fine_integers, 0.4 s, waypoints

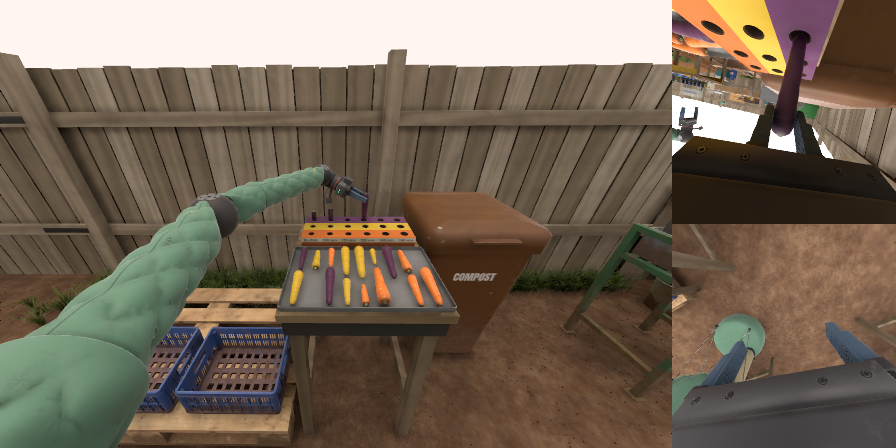R 426 -606 294, 0 0 -100, 0 -100 0, 110. L 1054 88 155, -5 -91 -41, 100 -5 0, 28. Base. Head 12 27. Camera 149 16 499, 87 19 -46, 21 -98 0
42566,-60581,29420,-31393,4,35,11000,105353,8828,15493,15634,14824,-10027,2811,0,0,0,2126,4732

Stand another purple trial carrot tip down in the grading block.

42587,-60561,29423,-31399,4,36,11000,105370,8838,11798,15622,14830,-10036,2317,-3,2,-2,2120,4733
